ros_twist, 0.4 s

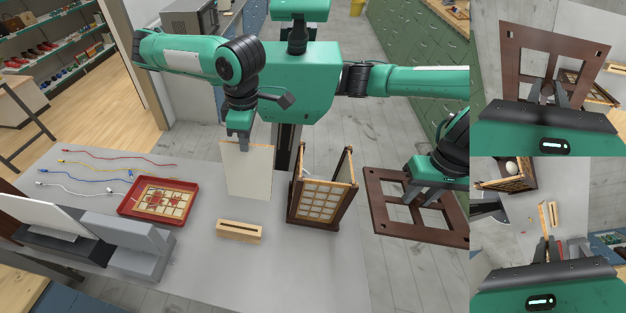R 568 -105 439, 0 0 -100, 100 -1 0, 6. L 594 303 342, 1 0 -100, 0 -100 0, 27. Base. Camera 949 -17 819, -65 -20 -73, -21 97 -8

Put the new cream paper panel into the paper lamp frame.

right_twist: {linear: {x: -0.075, y: 0.085, z: 0.195}, angular: {x: 0.02, y: -0.01, z: 0.00}}
right_gripper: {position: 0.000}
left_twist: {linear: {x: 0.000, y: 0.001, z: 0.000}, angular: {x: 0.00, y: 0.00, z: 0.00}}
left_gripper: {position: 0.000}
cmd_vel: {linear: {x: 0.000, y: 0.000}, angular: {z: 0.000}}
